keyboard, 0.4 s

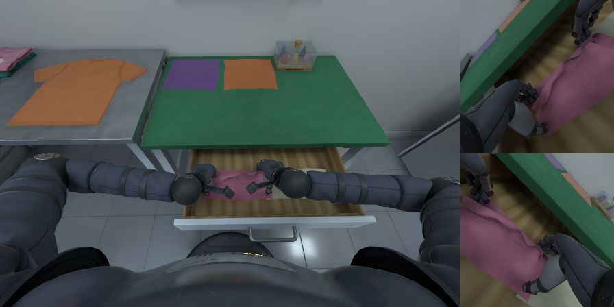R 125 595 261, 0 100 -3, -18 3 98, 81, tips 15 -1 124, 21 95 125, 4 94 125, -13 95 122, -28 96 107. L -75 600 249, 0 100 -2, -15 -2 -99, 53, tips 15 -13 124, 21 -81 125, 4 -81 125, -13 -82 122, -28 -84 110. Base. Head 0 57. Camera 1266, 0 84 54, 100 0 0

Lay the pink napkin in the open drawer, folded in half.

R> d1 s3 z7 thumb 0 -2 0 index 0 3 0 middle 0 2 0 ring 0 1 0 little 0 1 -1 L> middle 1 0 0
